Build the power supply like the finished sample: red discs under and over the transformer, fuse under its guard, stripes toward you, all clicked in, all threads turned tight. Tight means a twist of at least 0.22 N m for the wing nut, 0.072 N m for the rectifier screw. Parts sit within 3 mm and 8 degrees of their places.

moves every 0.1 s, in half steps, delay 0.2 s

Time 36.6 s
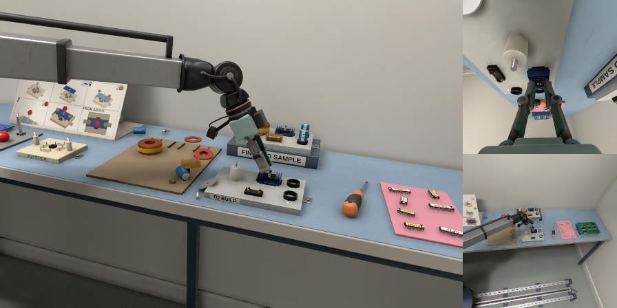C522 R524576440547588490527496596017e473524439

R488498518516496580500
R490498514513496558500
R494498508507498532500
hold
R498500500
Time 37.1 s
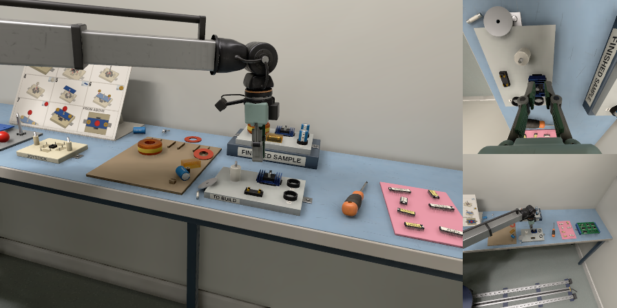C522 R520572443505600499527500596017e493514438

hold
hold
hold
R502500500
hold
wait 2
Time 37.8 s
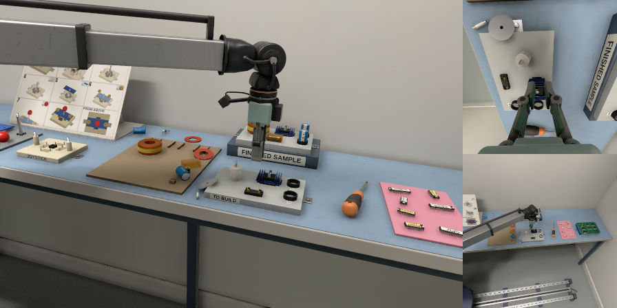C522 R520572443500600500527500596017e496514437

B501500500
B507500500
B518500500
B531500500
B544500500
B554500500
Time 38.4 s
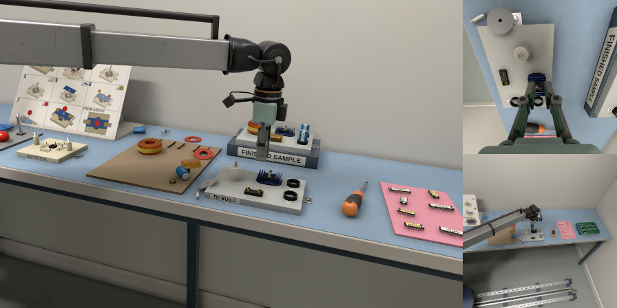C522 R524572442500600500527500596017e499514436

B561500500
B565500500
B567500500
B566500500
R500502500 B562500500
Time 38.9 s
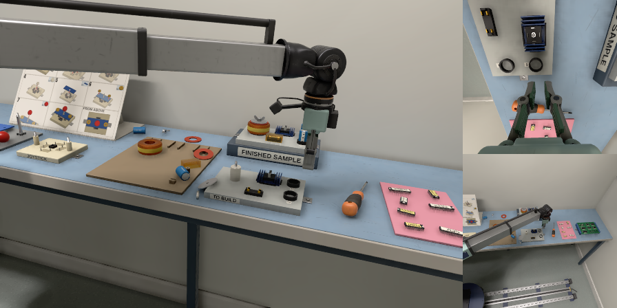C522 R553572433500600500527500596017e525514429

B555500500
B546500500
B536500500
B524500500
hold
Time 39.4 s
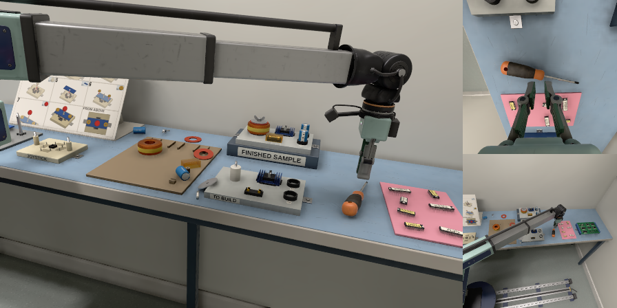C522 R580572426500600500527500596017e555514420

hold
hold
hold
hold
hold
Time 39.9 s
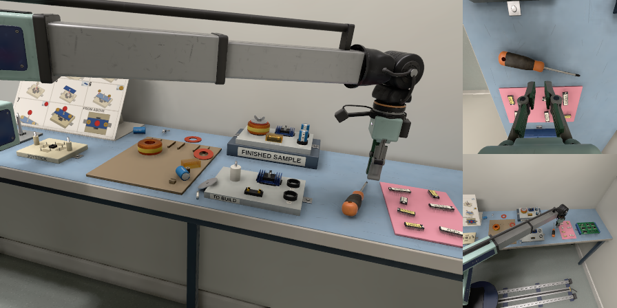C522 R585572424500600500527500596017e561514419

hold
hold
R490490490508514496500
R480480480516530492500
R475482471530550487500
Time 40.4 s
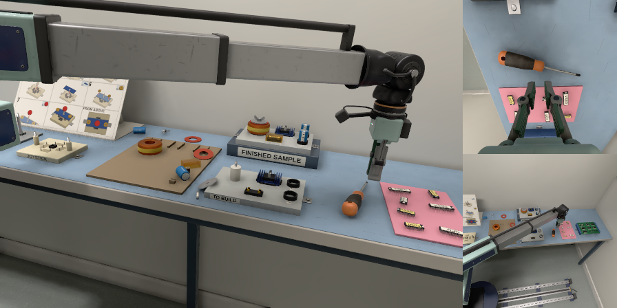C522 R585572424500600500527500596017e561514419

R475492471538564485500
R477504473546572489500
R477508475550574491528
R477508477554572497500
R479508477558572499500
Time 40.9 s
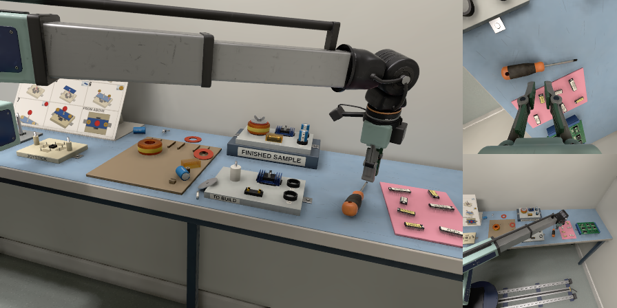C522 R580570419513597522561475575017e550514405

R479508475560568505500
R479510477562566508500
R479512477564562514500
R479510477568560516500
R481510476570556520500
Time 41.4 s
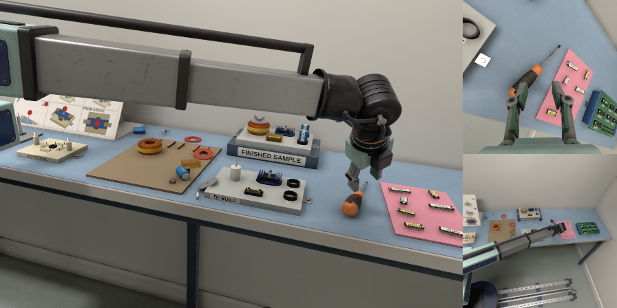C522 R576572414529583547586456525045e535522386

R479510475571552524500
R479514477573548528500
R479516477571542528500
R482526484563534526500
R486532492549524521500
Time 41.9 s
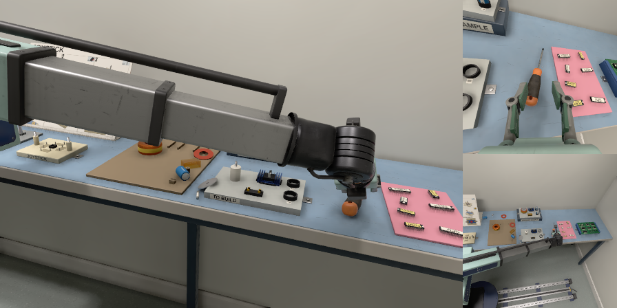C522 R571574410542558569591473467045e523537370

R492526498532514513500
R496516500
hold
hold
hold
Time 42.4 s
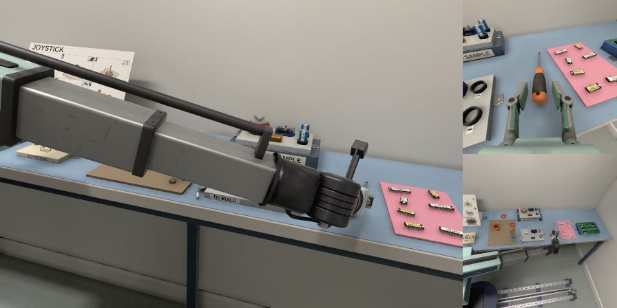C522 R569579408549539578585500447045e517551364

hold
hold
R500498502
R498498502
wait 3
R508514512
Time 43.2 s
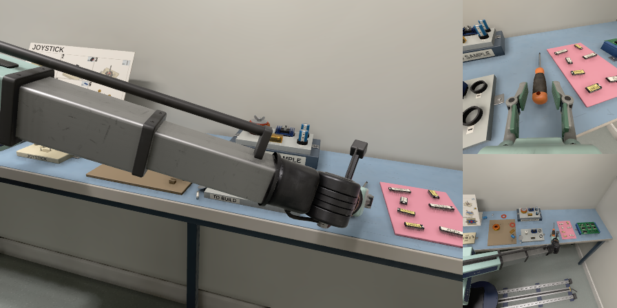C522 R568579408549539578585500447045e517551364

R513526524
R521536537500502500500
R521536537
R517530528
R512522518
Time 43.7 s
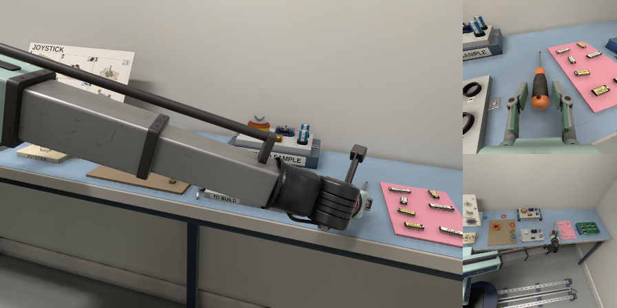C522 R571583412549539578585500447045e518554367

hold
R502504504
hold
R500500500500500500460
R500500500500500500460
R500500500500500500460
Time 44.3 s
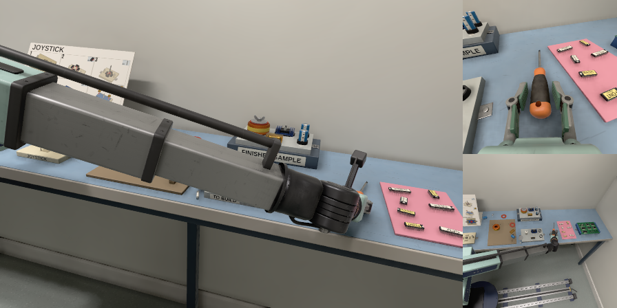C522 R573587415550539578584500446045e521558371

R500500500500500500460
R500500500500500500490
R500500500500500500490
R500500500500500500490
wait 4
R500468500498498498500
R500438500492496494500
R496408502476486479500
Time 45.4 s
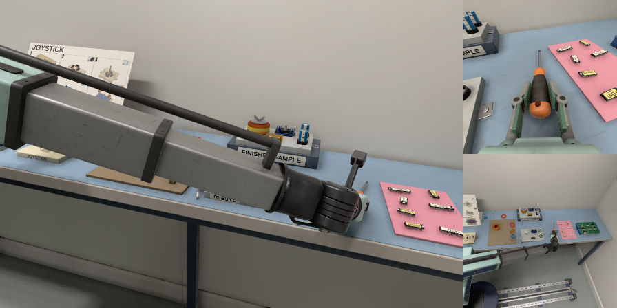C522 R573587415550539578584500446032e521557371

R494400504463474465500
R490404506451462455500
R486414508445456449500
R482426510443452447500
R480436512443448447500
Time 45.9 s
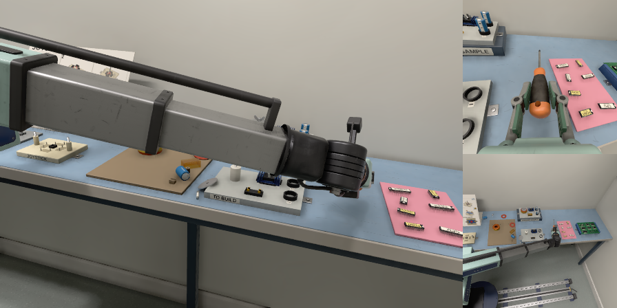C522 R572570416547546576589476460032e521539372

R478444511445444449500
R476452513445442451500
R474456515447440453500
R474458515449438453500
R472462515451434455500
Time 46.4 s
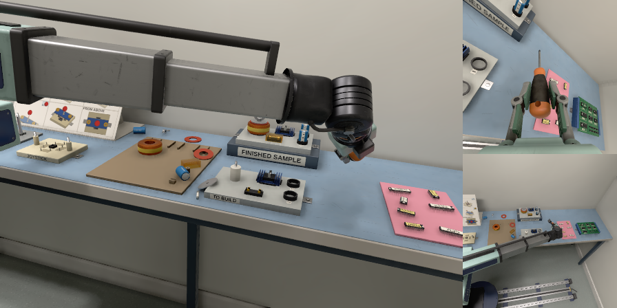C522 R568557418539561570577437512032e521520377

R470464517453430455500
R468468519455428457500
R470468517457426459500
R468470517459424461500
R468470519461422463500
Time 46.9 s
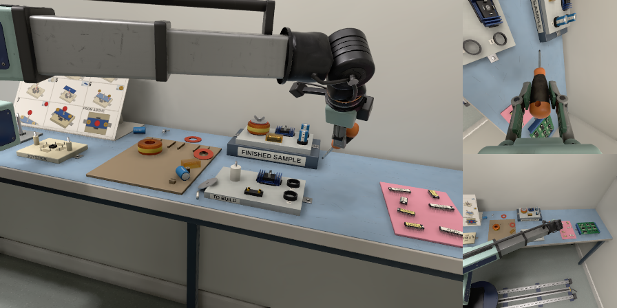C522 R561548422529574561533432566032e520507385

R466474519463420465500
R468474517465420467500
R468476519467418469500
R466476519469416471500
R466476519471414473500
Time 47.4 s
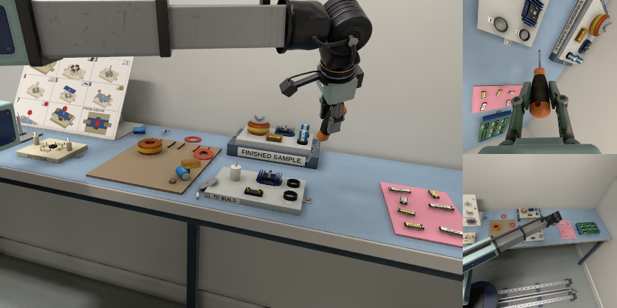C522 R555543425519583552477452585032e520496393

R466478519473412475500
R466480519477410477500
R468480517478408479500
R468482517480408484500
R468484517482408486500
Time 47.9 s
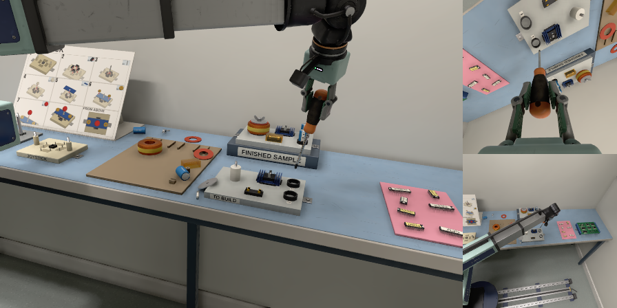C522 R547538430506592540418482555032e519488402

R468486517484408488500
R468486517488406490500
R470488517490406492500
R472490517494404496500
R472494515496404498500
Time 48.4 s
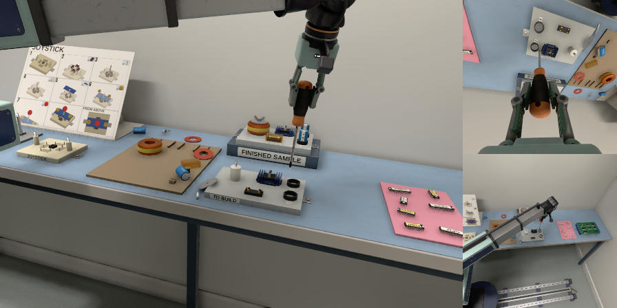C522 R540534433493596527400496491032e520483412

R474496513498404500500
R474500513500404502500
R476504513502404504500
R480512512504406508500
R482520508508406510500
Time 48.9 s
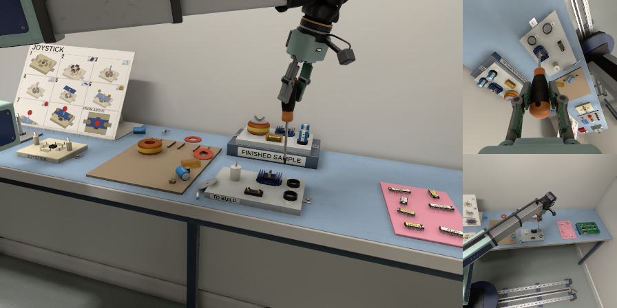C522 R534533436480597514430496428032e522481421

R486532506510410512500
R488538504510416512500
R494532502508442510500
hold
hold
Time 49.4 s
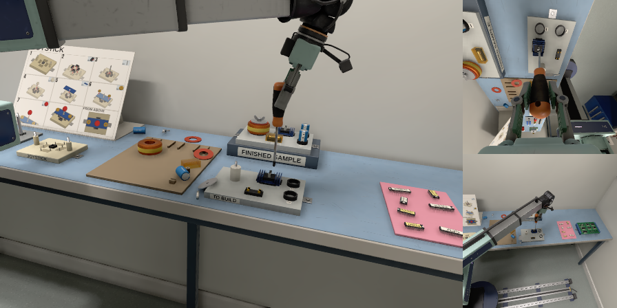C522 R530538438468595501491498400032e525487430

hold
hold
R500506500500504500500
R500512498500506500500
R500516498500506500500
R500518498500512500500
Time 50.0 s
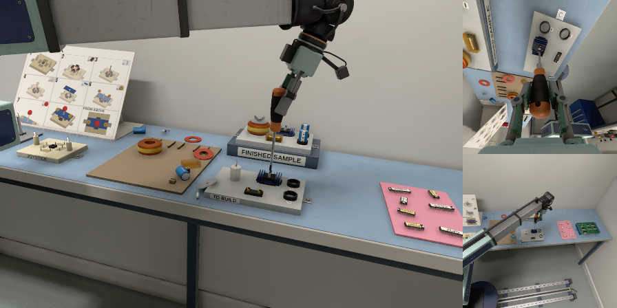C522 R530540438466594499504500400032e526489431

R498512498502548500500
R498508494500592500500
R496508492500626500500
R496508492500640500500
R494508494500644500500
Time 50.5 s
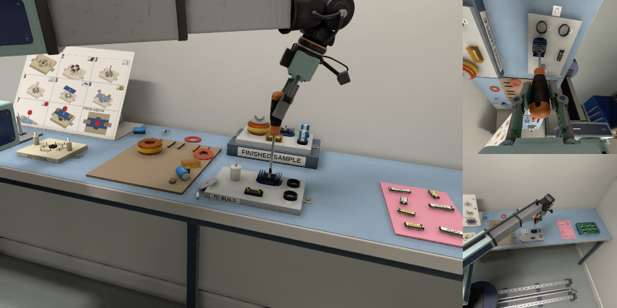C522 R530542438466594505488501401032e525491426

R492508496500644500500
R492508498500644502500
R492508500500644502500
R492508502500644502500
R492508504500644502500
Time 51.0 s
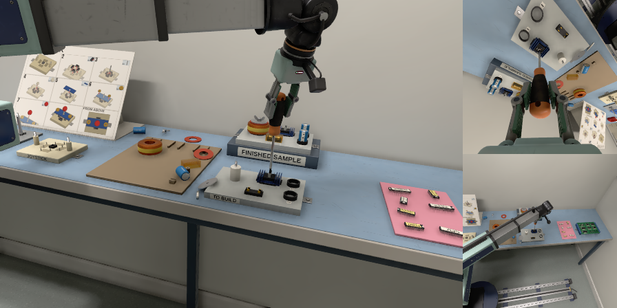C522 R528542436490594533405501468032e510491411

R492508504500642500500
R494508506500640500500
R496508506500638502500
R498508508500636502500
R500508508500636502500
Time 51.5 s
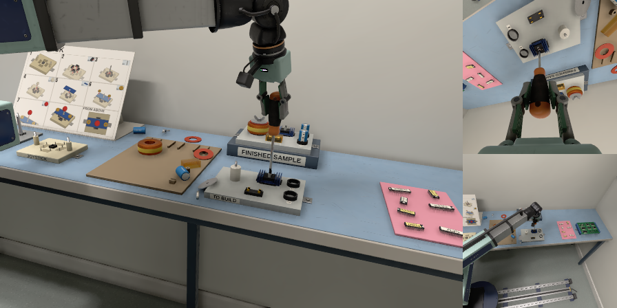C522 R527542437521594528419501558032e489492415

R500508508500636502500
R502508508500640502500
R504508508500642502500
R506508508500644500500
R508508506500644500500
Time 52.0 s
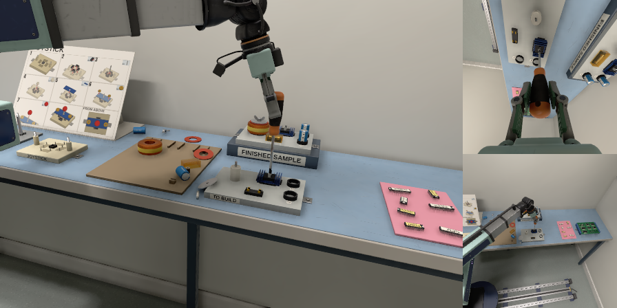C522 R526542439534594494515501599032e484492432

R508508504500644500500
R510508502500644500500
R510508500500644500500
R510508498500644500500
R510508496500644500500
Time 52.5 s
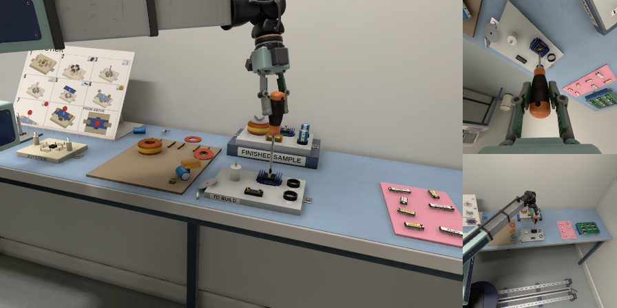C522 R527542440512594468593500536032e499491447

R508508496500642500500
R506508496498610502500
R504508498498564500500
hold
R498508500500508500500
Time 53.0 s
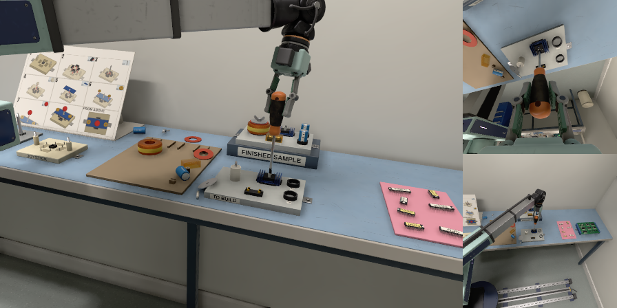C522 R529542440479594473580501440032e519491445

hold
hold
R500500500
R500492500500492500500
R498490502500450500500
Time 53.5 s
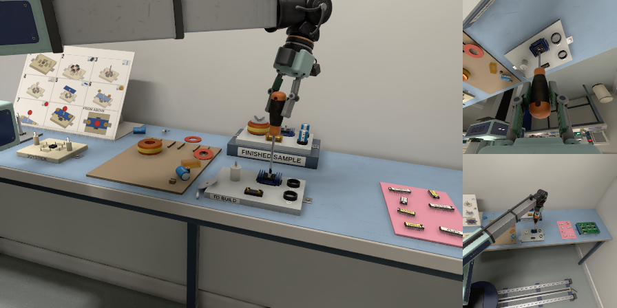C522 R529542440476594475572500431032e520491444

R494492502500402500500
R490496504500366500500
R490500504498352500500
R490498500500348500500
R490498498500348500500
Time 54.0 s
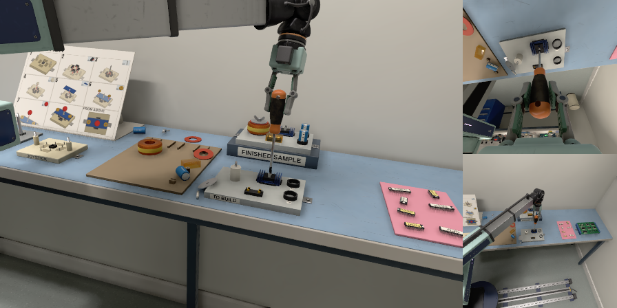C522 R529541440489594468595501469032e513490448

R490498496500348500500
R492500494498350500500
R494500492498352500500
R496500490500354500500
R496498492500356500500
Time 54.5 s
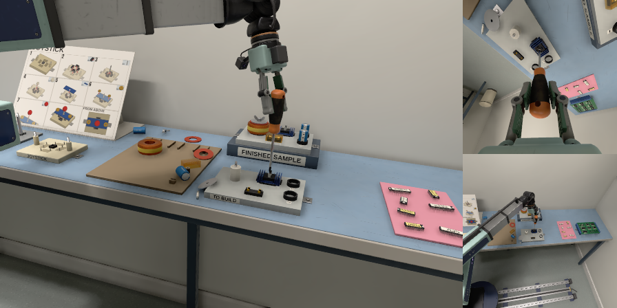C522 R527541440524594476569501572032e491490442

R498498492500358500500
R500500492500360498500
R504500490500362500500
R506500490500362500500
R506500494500362500500
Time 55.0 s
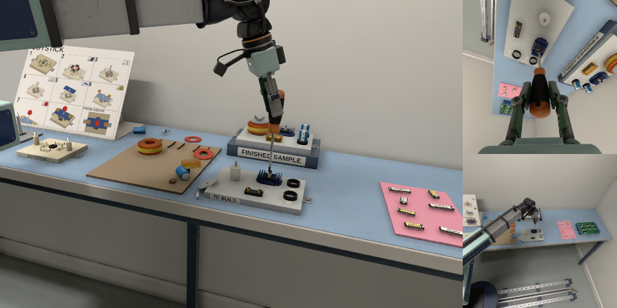C522 R526541438533594509471501596032e484491423

R508500496500360498500
R508500496500356498500
R510500498500352500500
R510500500500350500500
R510500502500348500500
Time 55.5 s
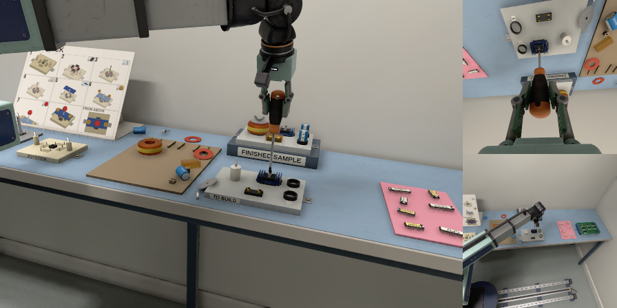C522 R527541437509594533403501525032e498491411

R510498504500348500500
R508500506500366500500
R504508504500414500500
R500512500500478500500
R494510496500552500500
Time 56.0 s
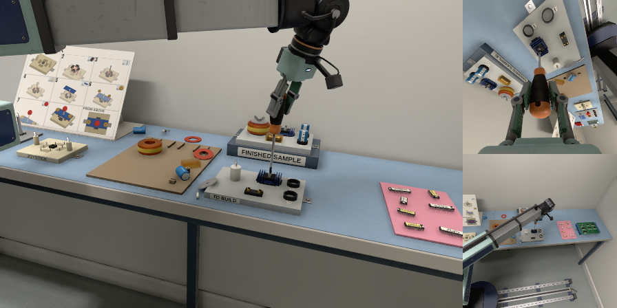C522 R529541437477594526427501432032e520490417

R494506494500608500500
R492506496500640500500
R490506498500652500500
R490506500500654500500
R492506502500652500500
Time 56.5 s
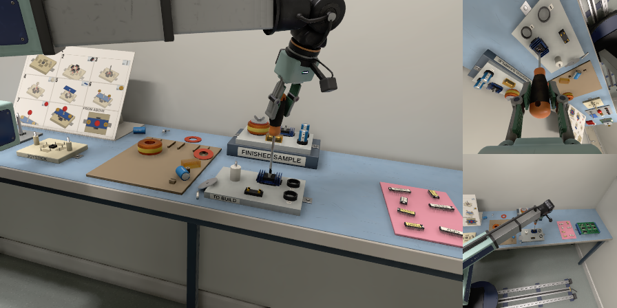C522 R529542437484594531413501450032e514491413

R492506502500648502500
R494506504502644502500
R494506506500638502500
R496506506500636500500
R498506508500634500500
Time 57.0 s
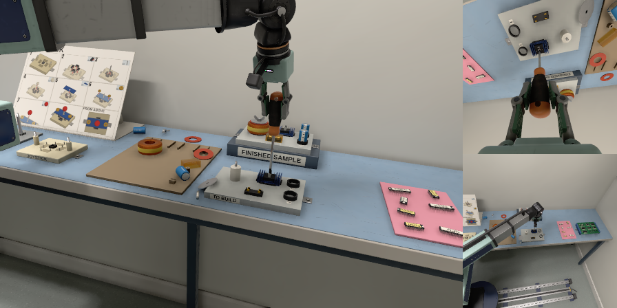C522 R527542437520594529416501554032e492492413

R500506508502634500500
R502506508502636500500
R504506508502640500500
R506504508500644500500
R506504508500648500500
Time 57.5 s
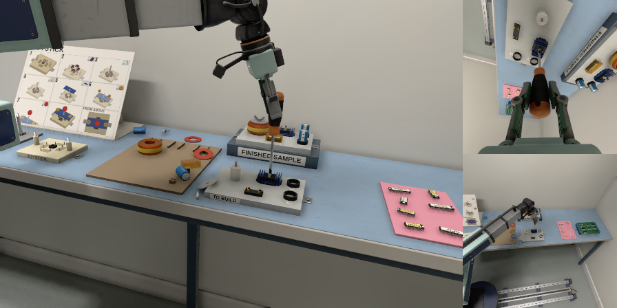C522 R526542438535594503488501599032e484492429

R508504506500652500500
R508504504500654500500
R510504502500654500500
R510504500500654500500
R510504498500654500500
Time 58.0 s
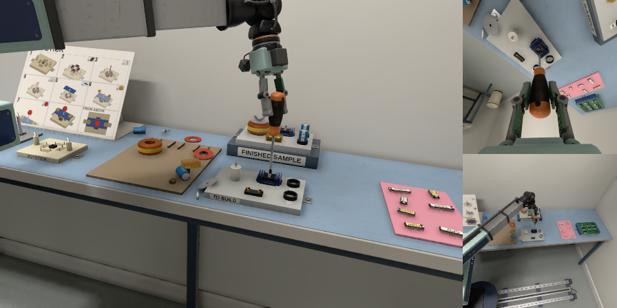C522 R527543440516594469587501549032e496492446

R508504496500652500500
R506504494500630500500
R504504496500584500500
hold
hold
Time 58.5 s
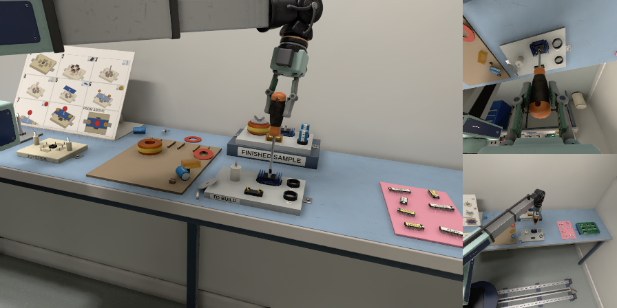C522 R529543440480594472583501445032e518491446

hold
hold
R500496500
R500492500500492500500
R496490502500452500500
R494494502500404500500
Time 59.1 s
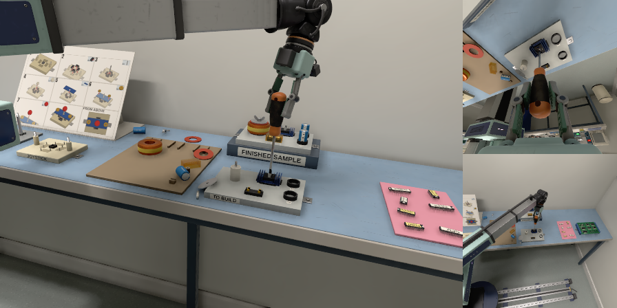C522 R530543440476594475573501432032e520491444

R490498504500366500500
R490500502498352500500
R490498500498348500500
R490498498500348500500
R490498496500348500500
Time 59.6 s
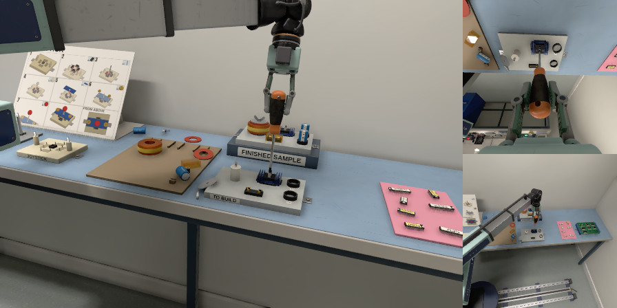C522 R528542440496594466600501491032e508491448

R492500494500350500500
R494500492500352500500
R496500492500354500500
R498498492500356500500
R498498490500360498500
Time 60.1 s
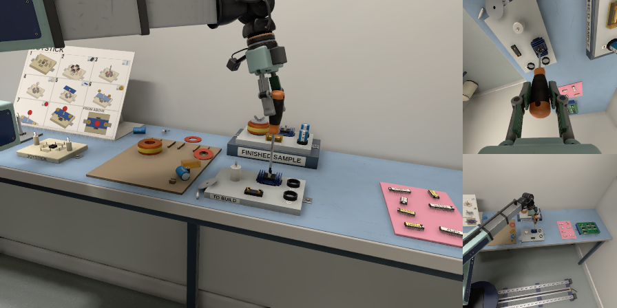C522 R526542439529594482552501585032e488491439

R500498490500362498500
R502500490500362498500
R506500492500362500500
R508500494500362500500
R508500496500360500500
